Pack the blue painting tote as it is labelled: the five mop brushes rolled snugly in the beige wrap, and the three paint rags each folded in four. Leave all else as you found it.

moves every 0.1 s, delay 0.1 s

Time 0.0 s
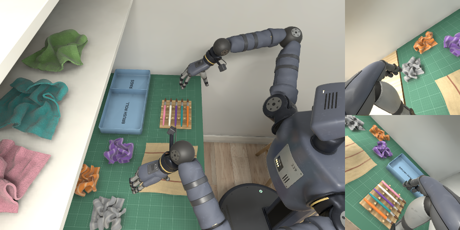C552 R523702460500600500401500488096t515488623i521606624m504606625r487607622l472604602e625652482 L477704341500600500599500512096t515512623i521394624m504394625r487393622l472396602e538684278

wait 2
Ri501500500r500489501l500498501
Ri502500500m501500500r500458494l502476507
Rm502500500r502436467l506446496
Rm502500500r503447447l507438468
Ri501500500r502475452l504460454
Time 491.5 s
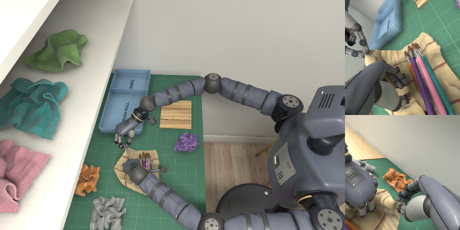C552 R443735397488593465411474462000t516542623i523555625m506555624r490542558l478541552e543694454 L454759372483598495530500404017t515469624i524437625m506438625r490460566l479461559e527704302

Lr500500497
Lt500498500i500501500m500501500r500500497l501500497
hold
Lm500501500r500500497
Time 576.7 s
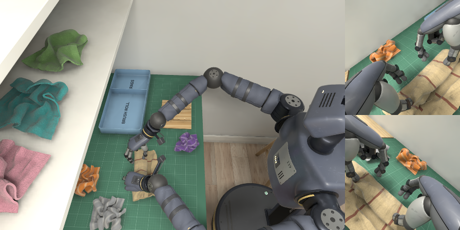C552 R456754391496598479406490467040t515519624i524574625m506575625r490541566l479540560e542684453 L457754362496597523595511472040t515481624i524426625m506425625r490460566l478461560e529696279

R500506500 L500506500
R500506500 L500505500
R502505501 L501504500
R503505501 L502504500
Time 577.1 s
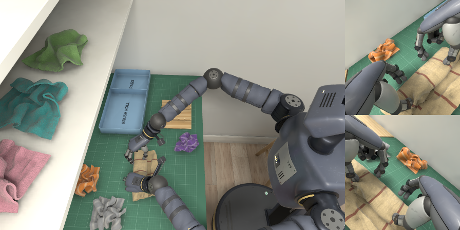C552 R456756391496598479406489467040t515519624i524574625m506575625r490541566l479540560e542685452 L457756362496597523595511472039t515480624i524426625m506425625r490460566l478461560e529697280

R503504501 L503504500
R503504501t500498501 L504504501t501503501
R504504501 L504503501
R504504501t500497501 L503504501t501504501
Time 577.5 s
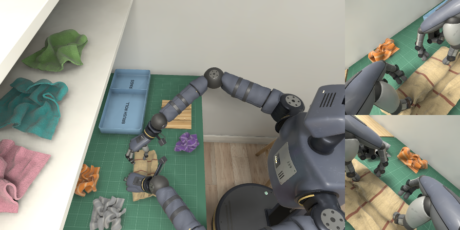C552 R457756391496598479406489467038t515521624i524574625m506575625r490541566l479540560e543685453 L459756362496597523595511472037t514478624i524426625m506425625r490460566l478461560e529697279

R503504500 L503504501
R503504500t500497500e501496500 L504505501t501504500
R503504501e501496501 L503504500e500498497
R503503501t499497500e501497501 L502501500
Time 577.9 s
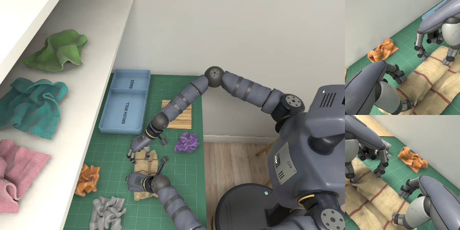C552 R459756391496598479406489468040t516520625i524574625m506575625r490541566l479540560e543683454 L461756363496597523595510472041t516482625i524426625m506425625r490460566l478461560e530698278

R503501501 L502498501t499500500
R504501501t498499500 L503499501t499498500
R503500500 L503499500
R503499500 L503499500
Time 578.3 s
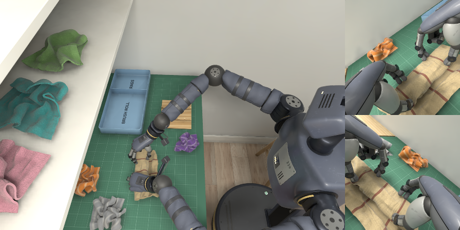C552 R460756392496598479406489467041t515518624i524574625m506575625r490541566l479540560e544682455 L462757363496597523595511472041t515482624i524426625m506425625r490460566l478461560e530696278

R503499500t499500500m501499500 L503499500t500499500
R503499501t500501500 L504499500
R504498501 L504499501
R504498500t501501500 L503499501
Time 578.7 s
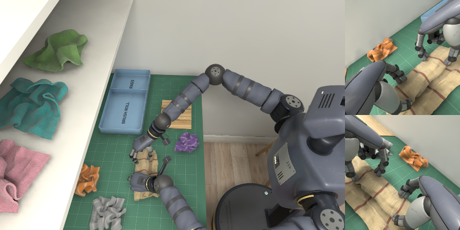C552 R461756392496598479406489467041t514518624i524574625m507575625r490541566l479540560e544681455 L463756363496597523595511472040t515481624i524426625m506425625r490460566l478461560e530696277

R504498500 L503498500
R504499500 L504498500
R504499500m499500500 L504499500
R504499500 L504499500
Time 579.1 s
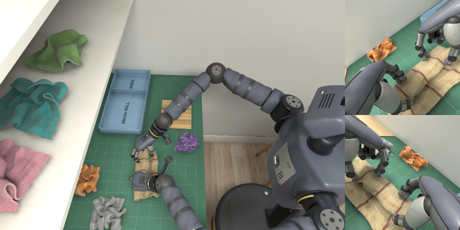C552 R463755392496598479406489467041t515519624i524574625m507574625r490541566l479540560e545680456 L464756363496597523595511472040t515481624i524426625m506425625r490460566l478461560e530696276

R503498501 L504499500
R503499501 L504499501
R504499501 L504499501
R504499500 L504499501
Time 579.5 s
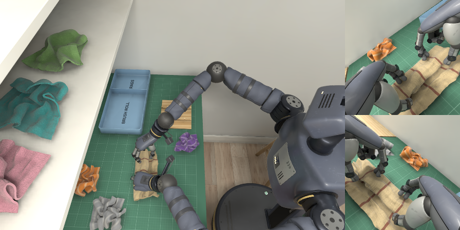C552 R465755392496598479406489467041t515519624i524574625m506574625r490541566l479540560e546679457 L466755363496597523595511472040t515481624i524426625m506425625r490460566l478461560e530696275

R504499500 L504499500
R504500500 L504500500
R504500500 L504500501
R504500500 L504500501
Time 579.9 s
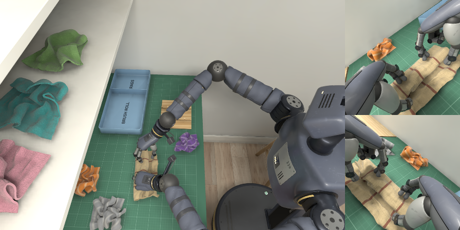C552 R466755392496598479406489467041t515519624i524574625m506574625r490541566l479540560e547679458 L468755363496597523595511472040t515481624i524426625m506425625r490460566l478461560e530696275

R504500501 L504500500
R504500501 L504500500
R504500500 L504500501
R504500500 L504500501
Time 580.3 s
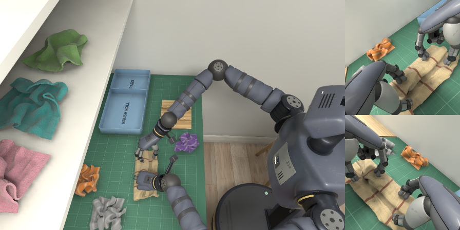C552 R468755392496598479406489467041t515519624i524574625m506574625r490541566l479540560e548678459 L469755364496597523595511472040t515481624i524426625m506425625r490460566l478461560e531696274

R504500501e503504505 L504500500
R504500501e504507507 L504500500
R505500500e503504505 L504500501
R504499500e502501503 L504499501
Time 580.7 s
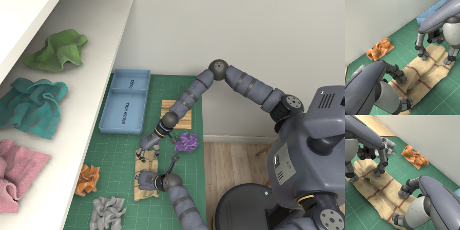C552 R470755393496598479406489467041t515519624i524574625m506574625r490541566l479540560e549680461 L471755364496597523595511472040t515481624i524426625m506425625r490460566l478461560e531696274

R504499501 L504500500
R504500501 L503500500
L502500500
hold
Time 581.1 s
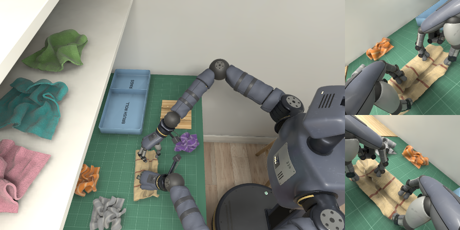C552 R471755393496598479406489467041t515519624i524574625m506574625r490541566l479540560e550680463 L473755364496597523595511472040t515481624i524426625m506425625r490460566l478461560e531696273

hold
R498498499499499499500t500499500i500502500m500502500 L498498500501501499500t500502500i500498500m500499500
R496496499497499498500t500497500i500503500m500504500 L496496500502502499500t500503500i500496500m500497500
R495495499497499498500i500503500 L495494500503502499500
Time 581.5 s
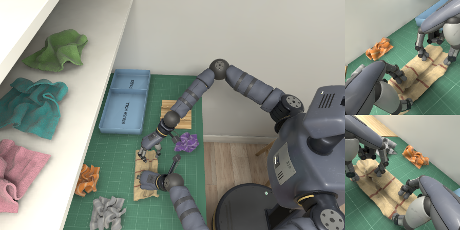C552 R471754393497597478406490467042t515518624i524575625m506575625r490541566l479540560e550680463 L472755364497597524595510471041t515481624i524425625m506425625r490460566l478461560e531696273

R496496499497499499500t500496500i500503500m500503500 L495495500503502499500t500503500i500497500m500497500
R496496498497499499500i500503500m500502500 L495495501503502499500i500498500m500498500e499495501
R495496499497500498500t500496500i500504500m500503500e499503499 L495495500502502498500t500504500i500497500m500497500
R495496500497499498500 L495495500502502498500
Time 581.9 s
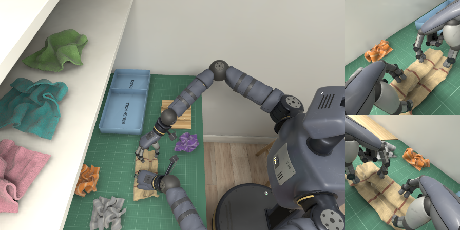C552 R469752392500596473406491466049t515515624i524579625m506579625r490541566l479540560e549682462 L470752364499596528594510468048t515484624i524422625m507421626r490460566l478461560e531695273

R496495499497499499500t500497500i500503500m500503500 L495495500503502499500t500504500i500497500m500497500
R496497499497499499500t500497500i500503500m500503500 L495496500503502499500
R495497499497499498500t500497500i500503500m500504500 L495495500502502499500t500503500i500497500m500497500
R494499499499500498500t500496500i500504500m500504500 L494498501501501498500t500503500i500496500m500496500
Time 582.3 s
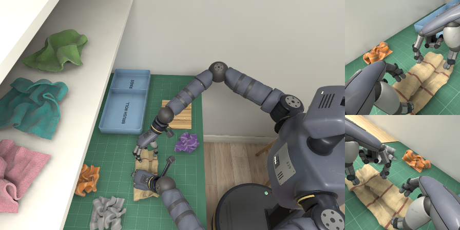C552 R467751392503595469407491465057t515511624i524583625m506583625r490541566l479540560e549684462 L468750364502595531594509466055t515488624i524418625m507418625r490460566l478461560e531694273

R493501498500501498500t500496500m500503500 L493501501500500498500t500503500
R493502498501501498500t500495500i500504500m500504500 L493503500499499498500t501504500i500496500m500496500
R493502499501501498500i500503500 L494503500499499498500i500497500m500497500
R493501499t500495500i500505500m500505500 L494502500499499498500t500505500i500495500m500495500
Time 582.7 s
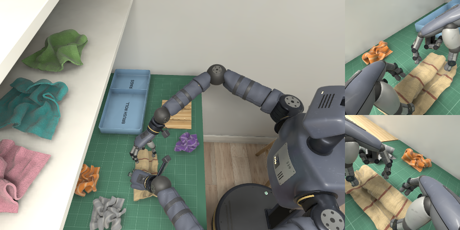C552 R464751391506595469406494466066t515506624i524587626m506587625r490541566l479540560e547686460 L465751365505595531594506466063t515492624i524414625m507414625r490460566l478461560e530694275

R493502499501501498500 L493502500500499498500t500504500
R493503499t500495500i500505500m500505500 L493502500500499498500t500506500i500495500m500495500
R493503498501501498500 L494503500499499498500t500504500
R496504499 L496504500
